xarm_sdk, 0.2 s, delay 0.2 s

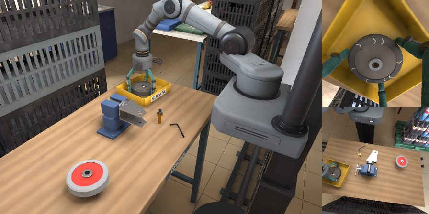R 626 -150 15, 0 0 -100, -98 22 0, 128. Base. Camera -8 778 649, 41 -73 -55, -86 -50 2
arm.set_servo_cartesian([626.4, -150.0, 15.1, -179.9, 0.0, -102.7])
arm.set_gripper_position(850)
base.move(0.0, 0.0, 0.0)

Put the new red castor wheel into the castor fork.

arm.set_servo_cartesian([626.0, -150.0, 67.7, -180.0, -0.1, -102.7])
base.move(0.0, 0.1, 0.0)
